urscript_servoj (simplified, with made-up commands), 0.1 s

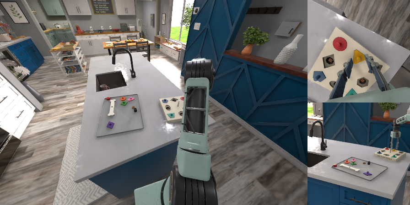R joints 25 50 -15 65 13 66 2, 555 -345 75, 0 0 -100, -67 -74 0, 46. Torso joints 405. Base. Head -16 41. Camera 2 112 630, 73 -20 -65, -27 -96 0
servoj([0.4425, 0.8724, -0.2630, 1.1384, 0.2214, 1.1560, 0.0350])
rq_move(170)
set_torso([0.405])
set_base([0.000, 0.000, 0.0000])
set_head([-0.2733, 0.7114])

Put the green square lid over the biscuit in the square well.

servoj([0.4305, 0.8238, -0.2611, 1.1304, 0.2061, 1.2106, 0.0194])
